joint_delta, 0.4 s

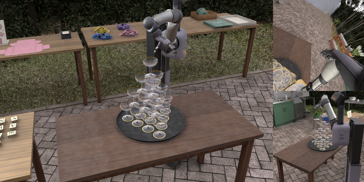R joints 155 13 -93 79 -120 102 72, 265 -502 490, -1 0 -100, 95 32 -1, 81, tips 12 -22 97, 18 100 98, 3 100 99, -11 100 96. Torso joints 773. Base. Camera 1043 -1778 1055, -54 69 -48, 80 61 -3

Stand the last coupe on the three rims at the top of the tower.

R433409580508580467610500t500500500i500500500m500500500r500500500 B500500500
